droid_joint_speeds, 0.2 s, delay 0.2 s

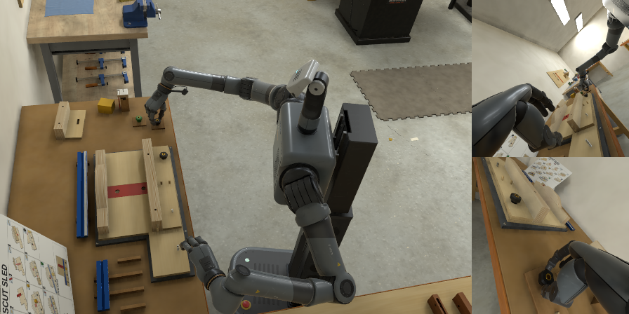R joints 30 55 -15 67 89 -69 -57, 623 -434 30, 3 3 -100, 64 77 4, 14, tips 15 26 123, 25 66 124, 6 45 63, -13 42 57. L joints -33 41 45 128 128 -73 -58, 369 341 207, 37 -55 -75, -43 61 -67, 42, tips 16 -18 124, 26 -76 125, 6 -76 125, -15 -75 121. Torso joints 652. Base. Camera 314 1115 1454, -3 -69 -72, -100 -4 8

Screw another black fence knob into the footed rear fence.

[-0.08, 0.14, -0.03, 0.63, 0.19, -0.22, 0.07, 1.00, 0.000, -0.007, 0.006, 0.000, 0.006, 0.006, 0.000, 0.000, 0.000, -0.001, 0.009, -0.007, 0.00, 0.00, 0.00, 0.01, -0.01, 0.01, 0.01, 0.56, 0.000, 0.000, 0.000, 0.000, 0.000, 0.000, 0.000, 0.000, 0.000, 0.000, 0.000, 0.000, 0.000, 0.000, 0.000, 0.00]
